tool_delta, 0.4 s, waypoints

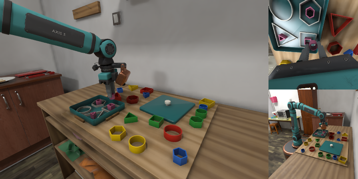R -130 246 631, 3 100 5, 31 -5 95, 27. Base. Camera 340, -2 34 94, 100 5 0

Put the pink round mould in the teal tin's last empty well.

R599444500500501491496 B500500500
